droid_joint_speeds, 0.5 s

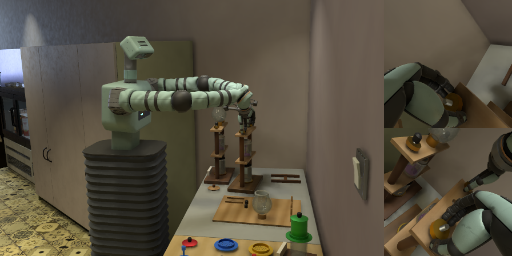R joints 90 35 -73 57 143 -78 -32, 583 -41 302, 0 0 -100, 4 100 0, 33, tips 13 16 104, 18 62 105, 3 62 105. L joints 97 26 -84 56 116 -130 166, 609 126 299, -1 -1 -100, -31 -95 1, 34, tips 13 -16 104, 18 -63 105, 3 -62 105. Torso joints 299. Base. Camera 735 -1928 697, -20 96 -20, 98 20 -3

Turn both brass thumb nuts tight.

[0.00, -0.02, 0.01, -0.04, 0.03, -0.05, -0.04, 0.59, 0.000, 0.000, 0.000, 0.000, 0.000, 0.000, 0.000, 0.000, 0.000, 0.01, -0.03, -0.02, -0.06, 0.04, -0.03, 0.07, 0.58, 0.000, 0.000, 0.000, 0.000, 0.000, 0.000, 0.000, 0.000, 0.000, 0.000, 0.000, 0.000, 0.000]
